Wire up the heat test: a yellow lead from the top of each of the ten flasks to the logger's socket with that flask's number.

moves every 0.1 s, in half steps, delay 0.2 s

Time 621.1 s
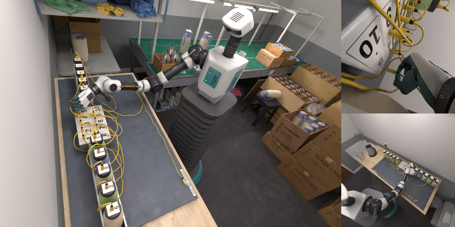C543 R400682425409539484517498401000t517537606i519552608m507546562r490543556l478542551e510669490

R528488511500486500500
R533482515499482502500
R532478512499482502500t502513493i503487491
R527478508500486500500i503487492
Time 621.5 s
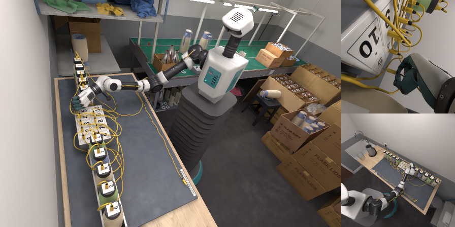C543 R401681425410539481519498402000t517537606i519552608m507546562r490543556l478542551e510670493

R518482504500490500500t502512493i503488492
hold
hold
hold
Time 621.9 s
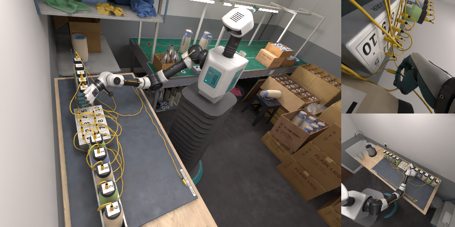C543 R406677427412539472529498404000t518537606i519552608m507546562r490543556l478542551e509671500

hold
hold
hold
hold
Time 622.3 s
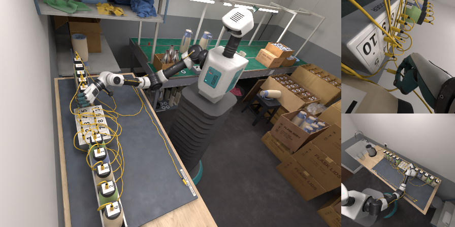C543 R406678427412539472530498405000t518537606i519552608m507546562r490543556l478542551e509671500

hold
R503504497
R502510494
R500512494
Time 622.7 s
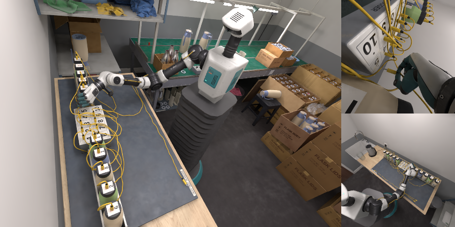C543 R406677427412539472530498405000t518537606i519552608m507546562r490543556l478542551e509671500

R500510496
hold
R503500499
hold
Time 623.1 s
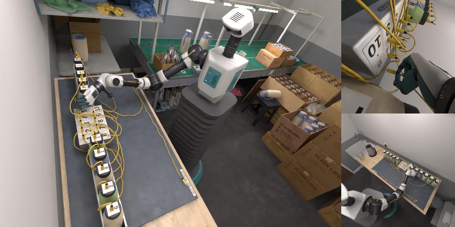C543 R406681426412539472530498405000t518537606i519552608m507546562r490543556l478542551e510671499

hold
hold
R503496497
R501496496
R501498496
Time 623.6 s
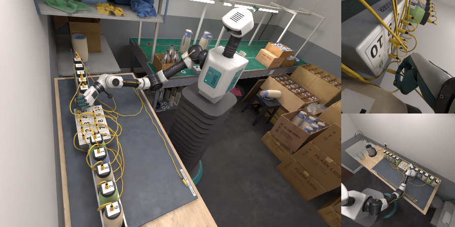C543 R406681426412539472530498405000t518537606i519552608m507546562r490543556l478542551e510671499

R503502499
R504502501
R505502504
hold
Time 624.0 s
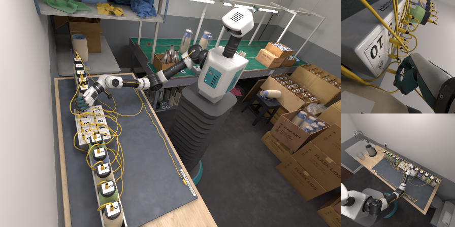C543 R405682425412539472530498405000t518537606i519552608m507546562r490543556l478542551e510671498

hold
hold
R504498501
R504500501
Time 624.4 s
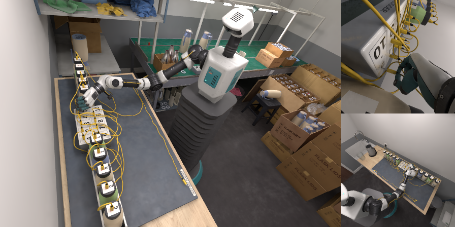C543 R405682426412539472530498405000t518537606i519552608m507546562r490543556l478542551e510671498

R505500504
R507502505
R507502505
R505502504t502514492i503486490
R504504501t503517490i504484488
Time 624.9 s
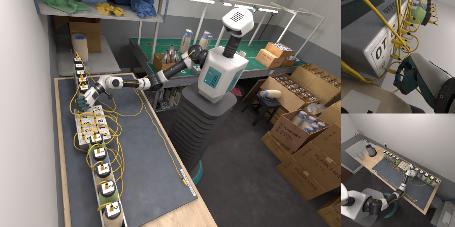C543 R406683426412539472530498405000t518537606i519552608m507546562r490543556l478542551e510672499

R504506501t503519488i504482486
Rt503521486i505480484
Rt503523484i505479482
Rt504524483i506478481
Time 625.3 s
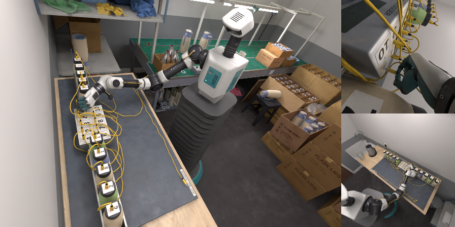C543 R406684427412539472530498405000t517537606i519552608m507546562r490543556l478542551e510672499

hold
hold
R504504500
R504508500
R506510500
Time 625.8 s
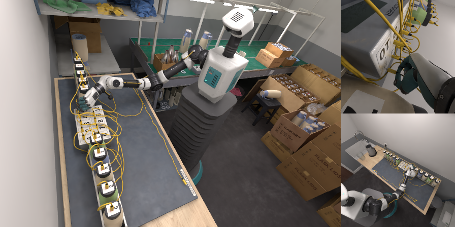C543 R406684427412539472530498405000t517538606i519552608m507546562r490543556l478542551e510672500

R506514500
R504516500
R504518501
R504516501
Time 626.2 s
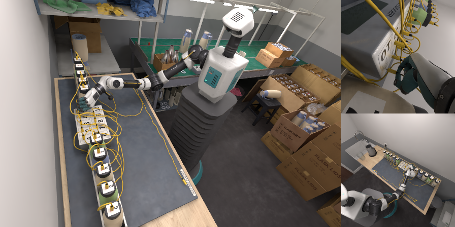C543 R406684427412538472530498405000t517538606i519552608m507546562r490543556l478542551e511672500

R505516504
hold
R507516503
R506518500
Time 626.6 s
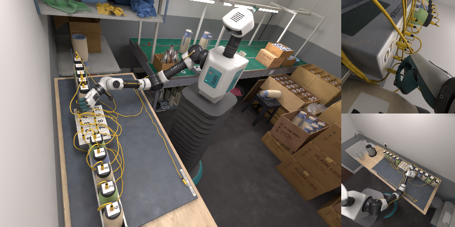C543 R406686427412538472530498405000t517538606i519552608m507546562r490543556l478542551e511673500

hold
hold
hold
hold
R506508502
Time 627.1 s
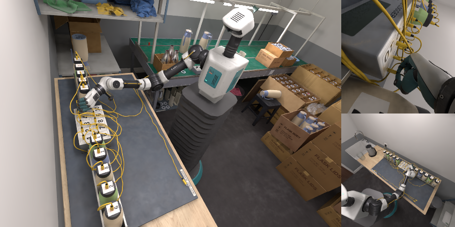C543 R406686427412538472530498405000t517538606i519552608m507546562r490543556l478542551e511673500

R506500502
R504494500
R504488500
hold
hold
